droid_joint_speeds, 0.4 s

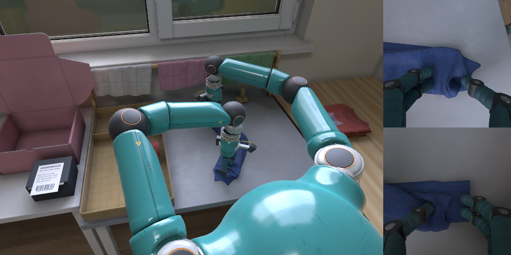R joints 119 61 -71 72 92 -96 36, 645 -238 25, 0 -2 -100, 100 3 0, 40, tips 0 -29 146, 12 28 147, -12 28 147. L joints 143 27 -88 101 -73 78 -130, 379 -110 23, 0 0 -100, -62 78 0, 42, tips 0 30 145, 12 -29 146, -12 -29 147. Torso joints 263. Base. Camera -66 301 721, 64 -39 -65, -52 -85 0

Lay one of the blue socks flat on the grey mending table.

[0.01, -0.02, 0.00, -0.05, -0.01, 0.00, -0.03, 0.59, 0.000, -0.008, 0.000, 0.000, 0.006, 0.000, 0.000, 0.006, 0.000, 0.00, 0.02, 0.00, 0.03, 0.00, 0.00, 0.02, 0.59, 0.000, 0.007, 0.000, 0.000, -0.006, 0.000, 0.000, -0.006, 0.000, 0.000, 0.000, 0.000, 0.000]
